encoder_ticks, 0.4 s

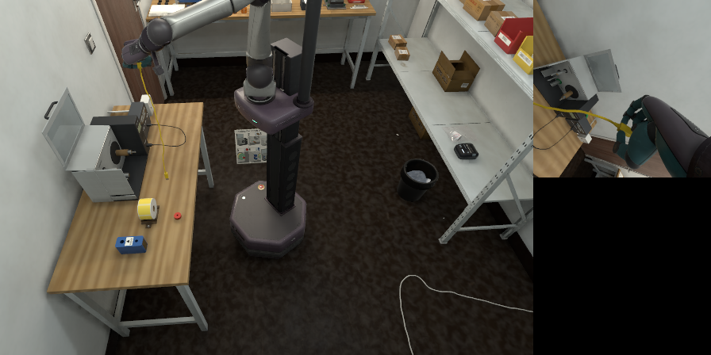R joints -51 8 -57 95 -44 60 24, 484 -158 1457, -27 -56 -79, 90 -44 0, 3, tips 18 33 106, 19 58 108, 7 45 63, -10 43 56, -22 42 51. Torso joints 923. Base. Camera 775 958 2115, -39 -50 -77, -79 62 0
1466,2134,1396,3130,1553,2729,2320,3,18,33,106,19,58,108,7,45,63,-10,43,56,-22,42,51,923,0,0,2048

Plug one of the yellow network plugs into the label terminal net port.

1467,2136,1396,3129,1554,2729,2319,0,18,36,105,20,54,105,7,45,62,-10,42,56,-22,42,51,923,-68,-96,2065
